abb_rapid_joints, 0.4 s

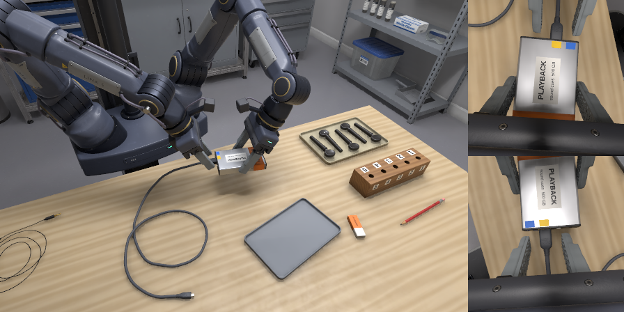R joints -15 32 20 101 -16 38 -28, 455 56 94, 17 44 -88, 93 -37 -1, 40. L joints -7 35 -7 81 12 75 66, 494 132 89, -19 -46 -87, -93 37 0, 74. Torso joints 395. Camera 980 -216 626, -62 42 -66, 54 84 2
T_ROB_R: MoveAbsJ [-14.8,32.3,19.6,100.6,-16.3,38.1,-27.5], vmax, fine, tool0;
T_ROB_R: g_MoveTo 39.7;
T_ROB_L: MoveAbsJ [-6.8,34.9,-7.5,81.2,12.5,75.2,65.8], vmax, fine, tool0;
T_ROB_L: g_MoveTo 74.4;
Set_torso [394.6];

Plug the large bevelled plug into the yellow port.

T_ROB_R: MoveAbsJ [-11.9,25.3,22.2,100.5,-12.9,44.8,-30.5], vmax, fine, tool0;
T_ROB_L: MoveAbsJ [-6.8,34.9,-7.4,81.1,12.6,75.3,65.8], vmax, fine, tool0;
T_ROB_L: g_MoveTo 64.7;
